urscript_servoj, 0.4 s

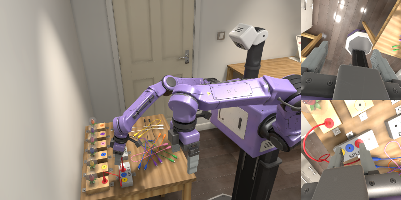R joints 110 5 47 50 -35 -81 84, 683 -118 123, 19 -8 -98, -44 -90 -1, 36. L joints 158 16 19 73 14 -109 48, 531 249 381, 0 0 -100, 0 -100 0, 94. Torso joints 759. Base. Camera 798 718 882, -30 -83 -47, -93 36 -6
servoj([1.9130, 0.0933, 0.8242, 0.8708, -0.6115, -1.4132, 1.4603]) # right
rq_move(157) # right
servoj([2.7539, 0.2756, 0.3403, 1.2814, 0.2374, -1.8994, 0.8408]) # left
rq_move(0) # left
set_torso([0.759])
set_base([0.000, 0.000, 0.0000])

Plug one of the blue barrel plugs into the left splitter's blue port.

servoj([1.8722, 0.1497, 0.8530, 0.7755, -0.2565, -1.6545, 1.8787]) # right
servoj([2.7550, 0.2741, 0.3410, 1.2784, 0.2410, -1.9043, 0.8433]) # left
set_torso([0.758])
set_base([0.000, 0.000, 0.0002])
